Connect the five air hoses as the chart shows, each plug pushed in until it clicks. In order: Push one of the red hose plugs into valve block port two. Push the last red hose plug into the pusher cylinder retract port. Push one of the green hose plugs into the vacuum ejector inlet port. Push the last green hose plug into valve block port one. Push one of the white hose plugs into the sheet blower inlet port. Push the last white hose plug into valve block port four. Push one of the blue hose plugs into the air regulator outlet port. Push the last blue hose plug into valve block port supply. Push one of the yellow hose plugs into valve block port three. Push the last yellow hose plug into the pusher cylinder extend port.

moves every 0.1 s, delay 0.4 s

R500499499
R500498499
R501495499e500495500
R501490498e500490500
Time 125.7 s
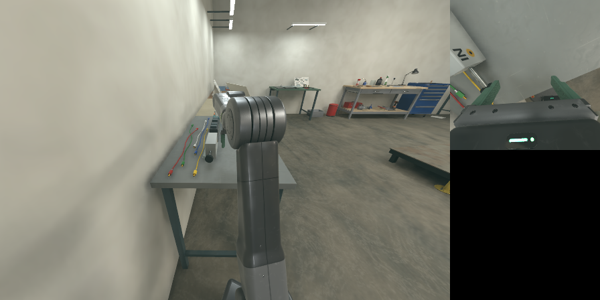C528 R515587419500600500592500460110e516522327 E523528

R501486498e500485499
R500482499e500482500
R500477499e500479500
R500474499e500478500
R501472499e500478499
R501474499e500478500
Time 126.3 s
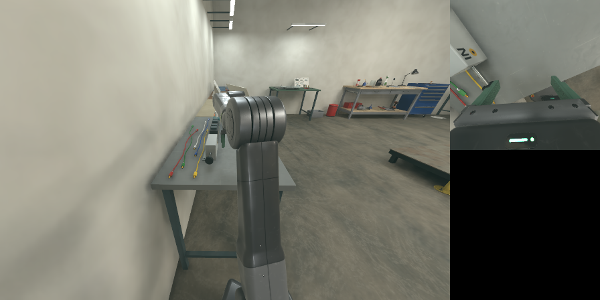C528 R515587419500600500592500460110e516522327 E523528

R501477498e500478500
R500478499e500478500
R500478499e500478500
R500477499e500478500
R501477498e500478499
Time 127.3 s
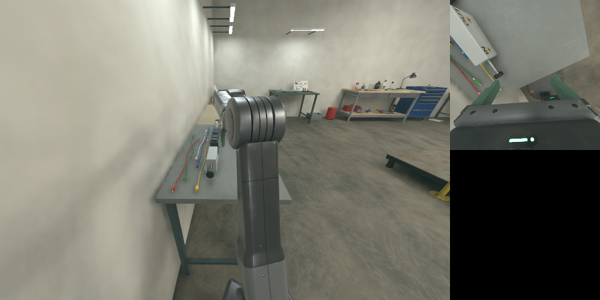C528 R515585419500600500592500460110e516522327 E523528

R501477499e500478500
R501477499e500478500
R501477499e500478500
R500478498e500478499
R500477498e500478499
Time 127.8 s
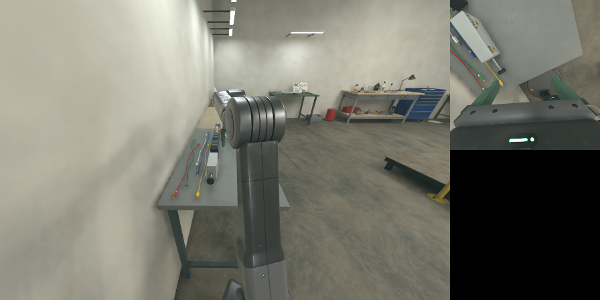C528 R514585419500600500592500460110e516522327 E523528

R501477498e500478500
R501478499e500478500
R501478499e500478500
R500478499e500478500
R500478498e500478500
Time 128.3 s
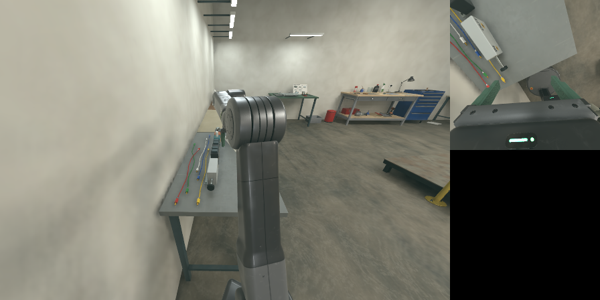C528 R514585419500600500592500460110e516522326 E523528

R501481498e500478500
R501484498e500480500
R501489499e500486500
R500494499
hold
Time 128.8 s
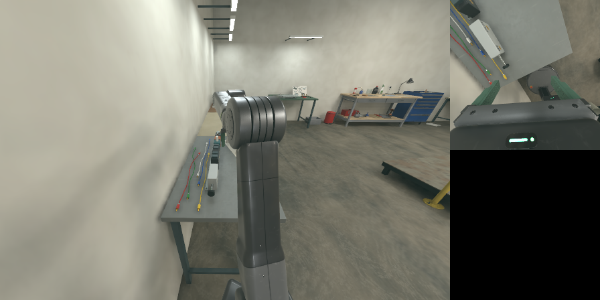C528 R514585419500600500592500460110e516521327 E523528

hold
hold
R501498498
B501497503
B503492507
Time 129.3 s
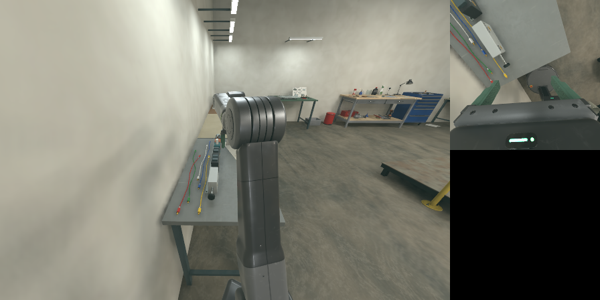C528 R514587419500600500592500460110e516522327 E523528

B506485513
B509479519
B512473524
B515468529
B517463534
B519458539
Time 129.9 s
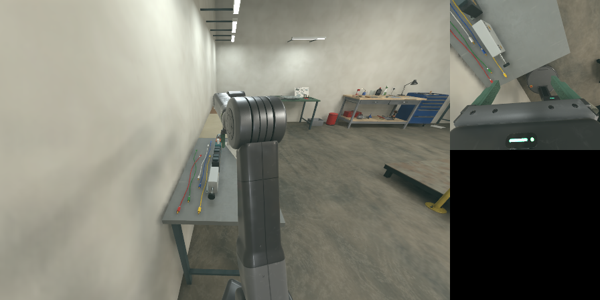C528 R515587419500600500592500460110e517522326 E523528

B521453543
B524449547
B526446550
B527442553
B529439556
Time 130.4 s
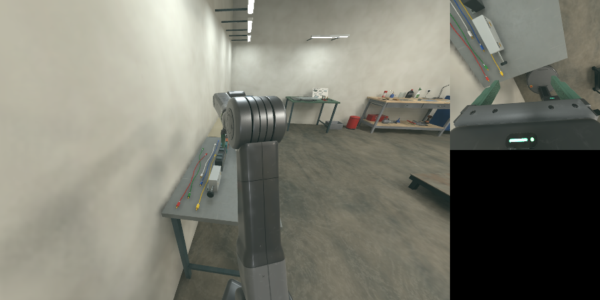C528 R515587419500600500592500460110e517522326 E523528

B530437558
B531435560
B532434562
B533433563
B533433562
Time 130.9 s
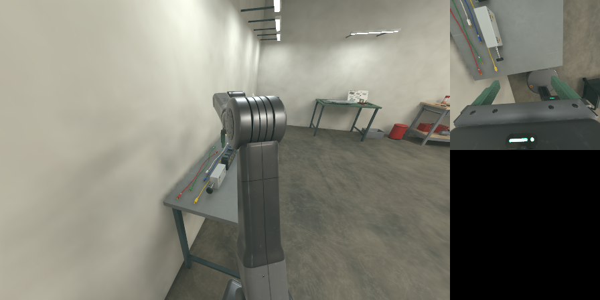C528 R515586419500600500592500460110e517522327 E523528

B532433562
B532434561
B531435560
B530436559
B529439557
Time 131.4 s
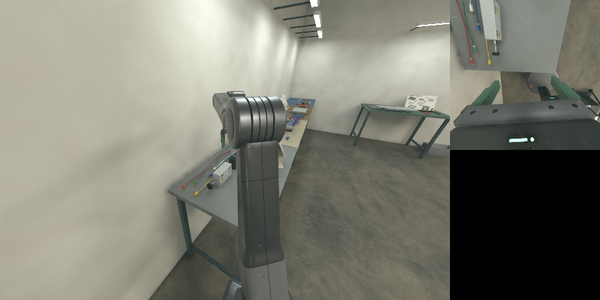C528 R515586419500600500592500460110e516522327 E523528

B528442554
B526445550
B524449547
B521453543
B519458539
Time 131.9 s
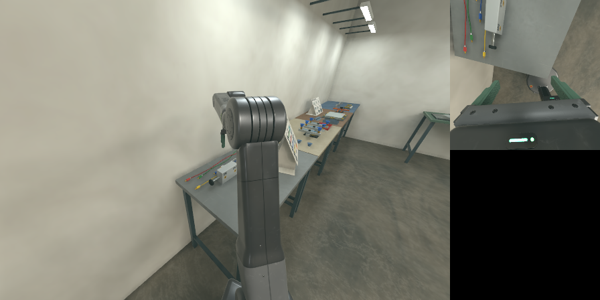C528 R514586419500600500592500460110e518522327 E523528

B517463534
B515468529
B512473524
B509479519
B506485514
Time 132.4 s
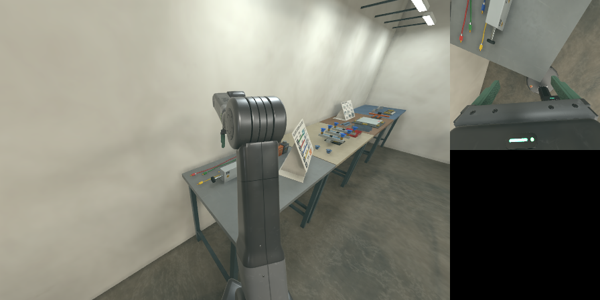C528 R514586419500600500592500460110e517522327 E523528

B503491508
B502496504
B503496504
B507490507
B512482512
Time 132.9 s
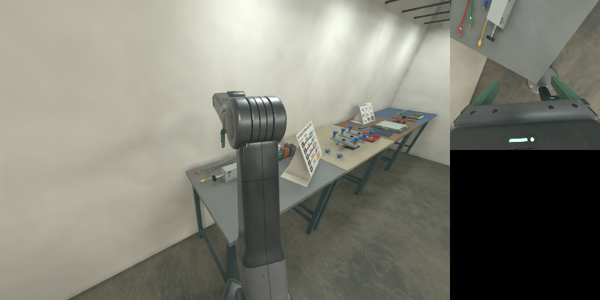C528 R514586419500600500592500460110e516522326 E523528

B517475518
B521469522
B525464526
B528459530
B532454534
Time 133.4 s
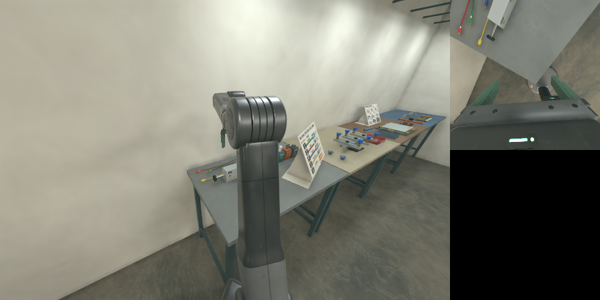C528 R515586419500600500592500460110e517522327 E523528

B535450537
B538447540
B540445542
B541442543
B542441543
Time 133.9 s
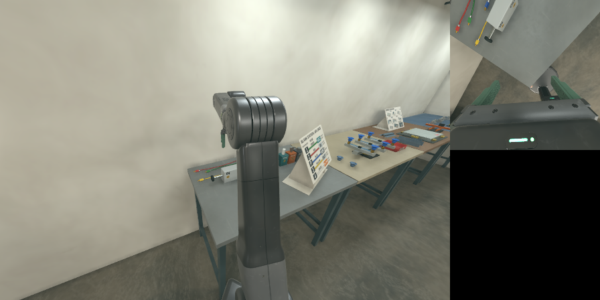C528 R515586419500600500592500460110e517522327 E523528

B542441544
B542441544
B541442543
B539444541
B537447539
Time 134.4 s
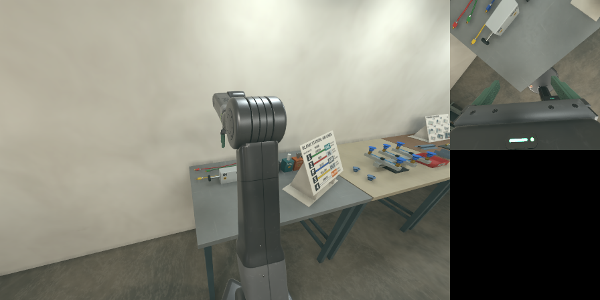C528 R515586419500600500592500460110e516522327 E523528

B535451537
B532455534
B529459530
B525464526
B521470522
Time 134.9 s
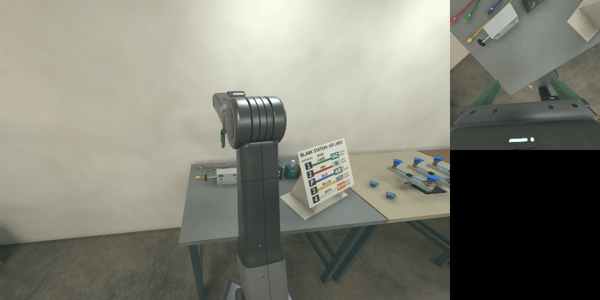C528 R515586419500600500592500460110e516522327 E523528

B516476518
B512482513
B507489508
hold
hold
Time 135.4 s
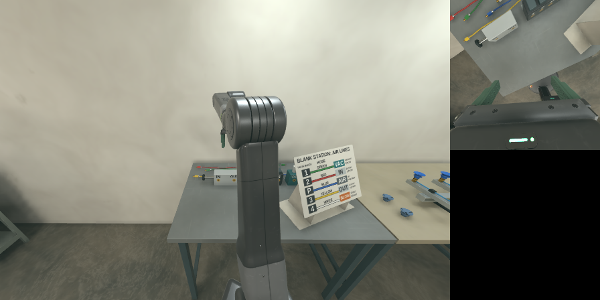C528 R514587419500600500592500460110e516522326 E523528

hold
hold
hold
hold
hold
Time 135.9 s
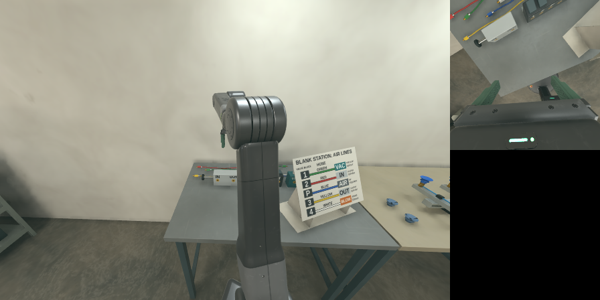C528 R514586419500600500592500460110e516522326 E523528

E497502
E479515
E450535
E424554
E414561
E429551
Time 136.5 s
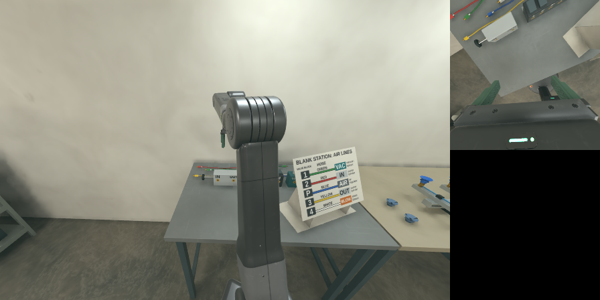C528 R513586419500600500592500461110e516522327 E523528

hold
hold
hold
hold
hold
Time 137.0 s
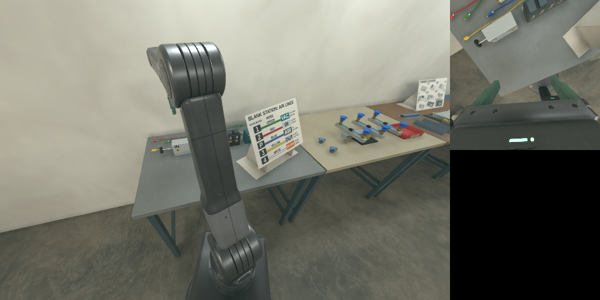C542 R451582415500600500600500493110e484518328 E504542

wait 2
B501498501
B506493506
B513484513
B521475520
B527467526
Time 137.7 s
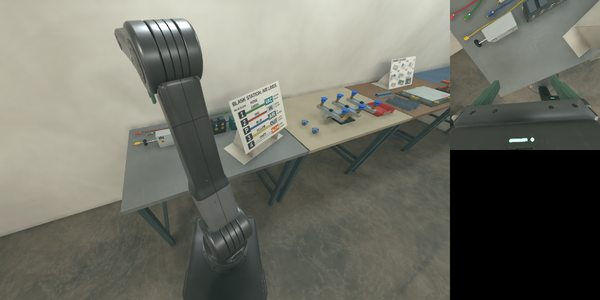C544 R439581411500600500600500499110e477517327 E500545

B533461532
B538456537
B542452540
B544449542
B544448543
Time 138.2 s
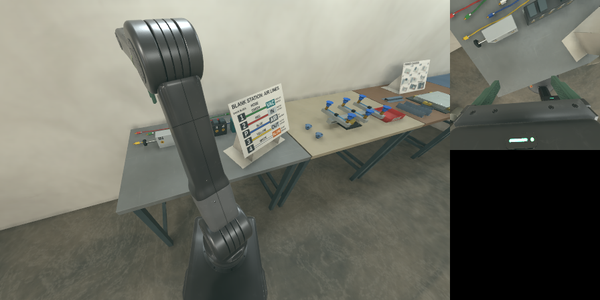C544 R440581411500600500600500499110e478517327 E500545

B543449543
B541452540
B538456537
B534461533
B528467527
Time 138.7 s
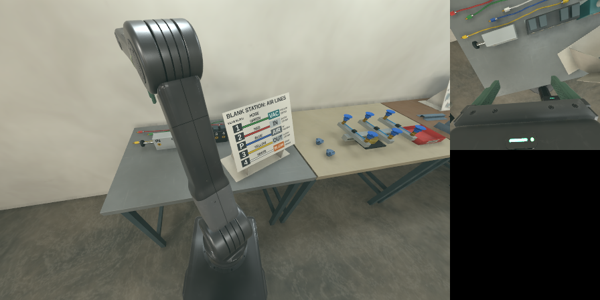C544 R439581411500600500600500499110e477517327 E500545

B521474521
B514483514
B506492507
hold
hold
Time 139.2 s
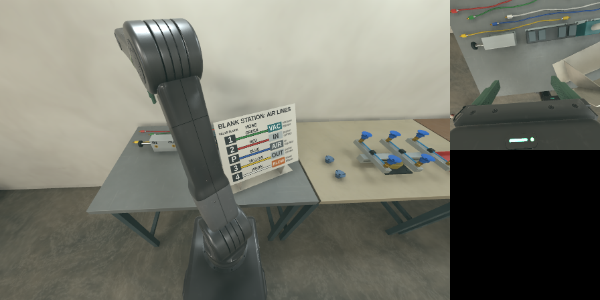C545 R439581411500600500600500499110e477517327 E500545

hold
hold
hold
hold
R521499497503506497460
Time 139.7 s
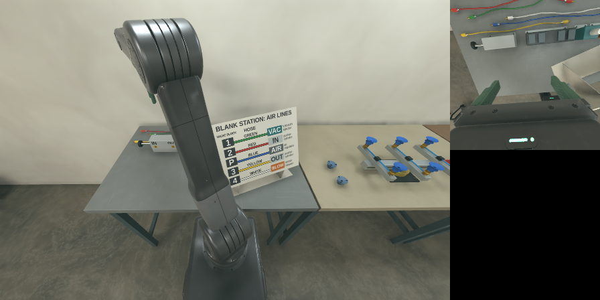C544 R439581411500600500600500499110e478517327 E500545

R542500495505513493460
R558499492507518491460
R562500492507520489500
R564500492506520488460
R564500492504520487460
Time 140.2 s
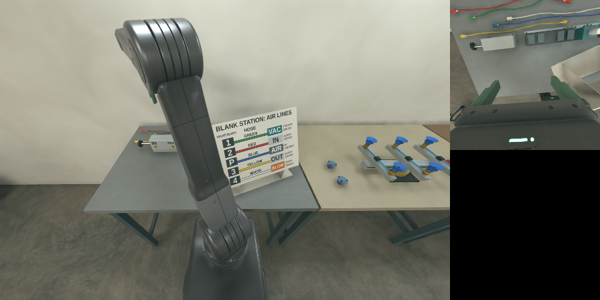C544 R442582411502600501600498496110e479516326 E500545

R565500490503521487500
R565500490503521487500
R565499490502520486500
R564499489500520486500
R563500489499521486500
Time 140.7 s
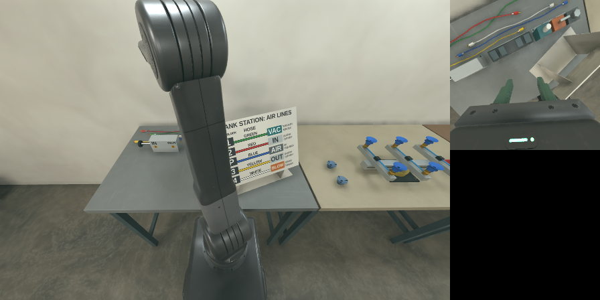C544 R474582408523597507590482461042e489511317 E500545

R563500489498521486500
R561501489497520487500
R555501489497518488500
R543504491497515490500
R529506493497511493500
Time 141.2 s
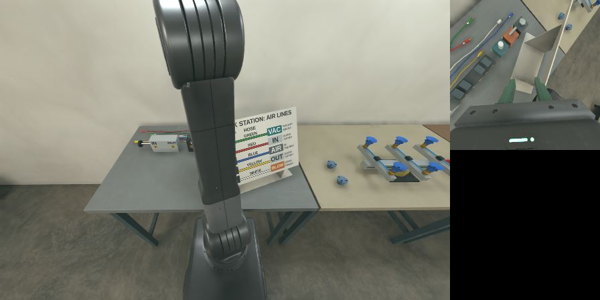C544 R507582402546589496563464431041e494511316 E500545

R515504496498506496500
hold
hold
R500500499
R501501499
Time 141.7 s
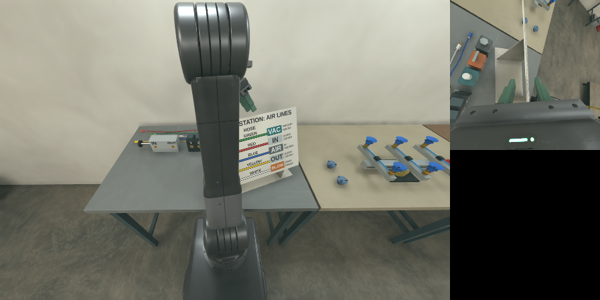C544 R532584397557578476533451419041e497513323 E500545

R506508496
R511516493
R515521492
R515522492
R513520493
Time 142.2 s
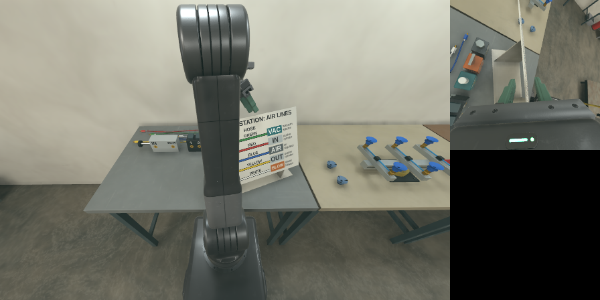C544 R534584397558577474531450419041e498513324 E500545

R511516494
R506509496
hold
hold
R500499499500500500460
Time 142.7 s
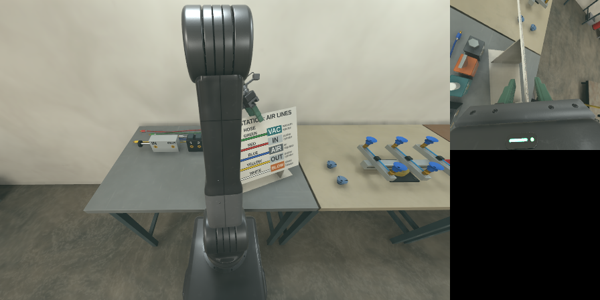C544 R541596393558577474531450419041e500513325 E500545

hold
hold
hold
hold
hold
hold
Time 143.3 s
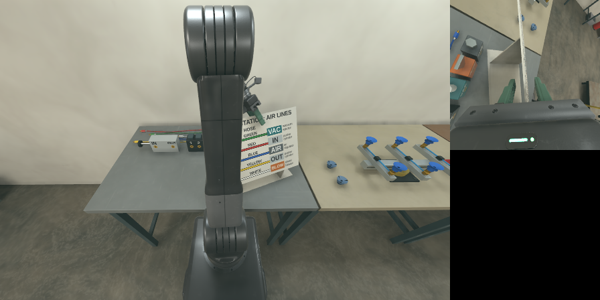C544 R542597393558577474531450419041e500513325 E500545

hold
hold
hold
R500499498
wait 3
R501488496
R503476493
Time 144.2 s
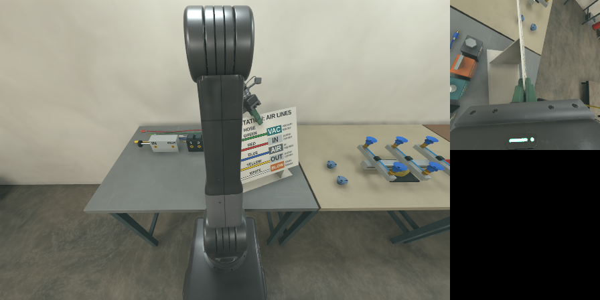C544 R542597393558577474531450419003e500513325 E500545

R505469490
R505471489
R503482493
R501493497
hold
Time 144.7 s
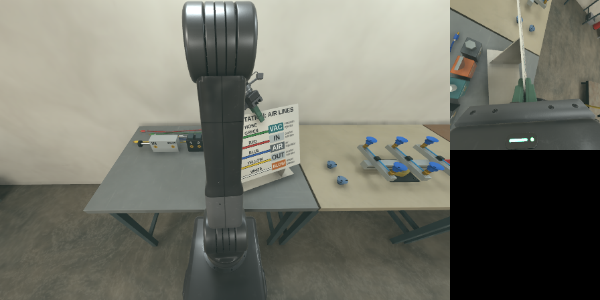C544 R543589390557578474531450419003e501512320 E500545

hold
R513498498
R527498497499499499500
R536498497499495499500
R536498498499490500500
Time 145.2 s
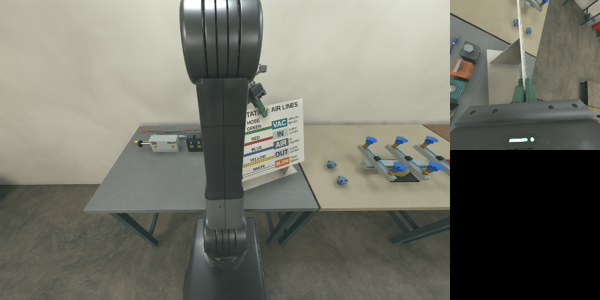C544 R544585389558578475531451419003e501511317 E500545

R534498499500486500500
R532498499499484500500
R531497499499483500500
R530498500499483500500
R530498500500482499500
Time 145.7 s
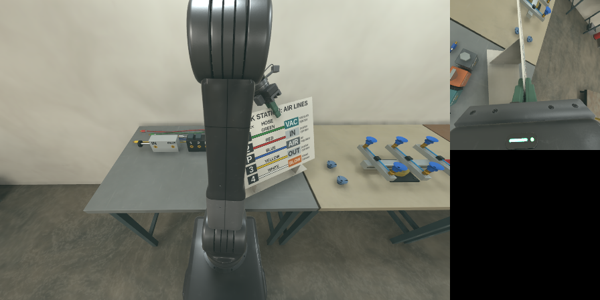C544 R559585388560577481539450423003e504510316 E500545

R529499499499482500500
R529499499499483500500
R529499500499483500500
R529499501499482499500
R529499500499482499500
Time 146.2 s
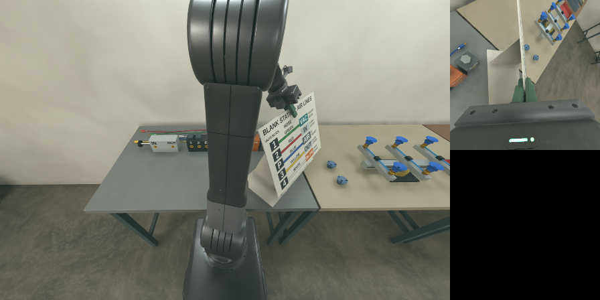C544 R576585389564577502562450439003e506509309 E500545

R529499500499483500500
R528499500499483500500
R528499500500483499500
R528499499500483499500
R528499499499483499500
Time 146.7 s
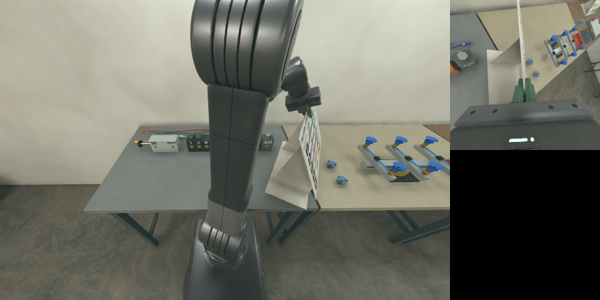C544 R592585389559577522578450463003e508509305 E500545

R527500500499484499500
R525500499499487498500
R520499498499492498500
R511499498499497499500
hold
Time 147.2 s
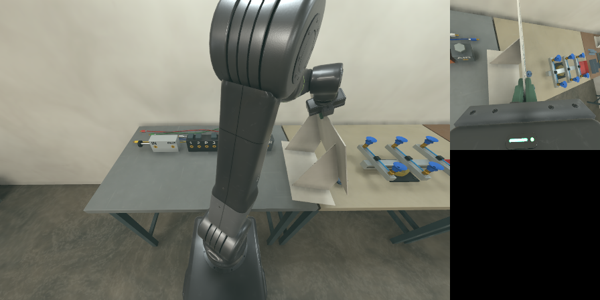C544 R607586390548578540587451490003e514509307 E500545

hold
R498498499
hold
hold
R498498499
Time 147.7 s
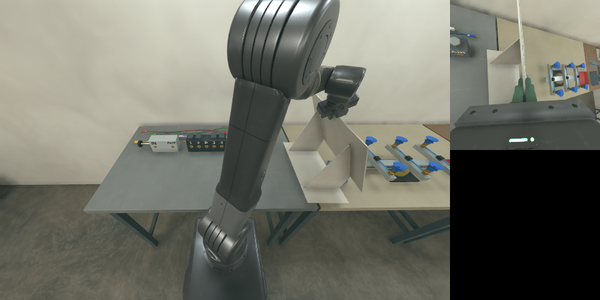C544 R614586390545578544587450499003e519511310 E500545

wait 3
R498510499
R498522499
R499526499500500499500
R499521499500500500537
R499512499
hold
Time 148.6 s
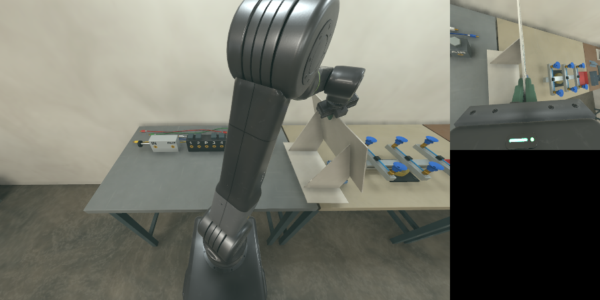C544 R614588390545577545587450499003e519511310 E500545

R498500498
hold
hold
hold
hold
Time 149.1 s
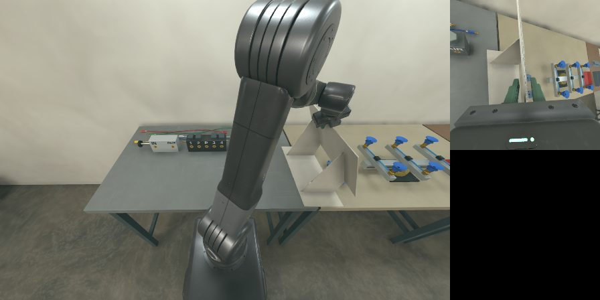C544 R614597390545577545587450499040e521512313 E500545

R493487500
R486474501
R477466505499505502500
R470467511499511504500
R461474522499516505500
R454485530498519505486
R452497536499521506500
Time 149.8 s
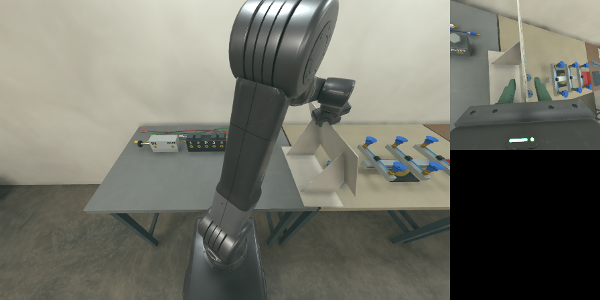C544 R610590390545577544587450499040e516510309 E500545

R452509538500521506500
R454520538500521507500
R456527536500520507500
R458534533501520507500
R460539530502520507500
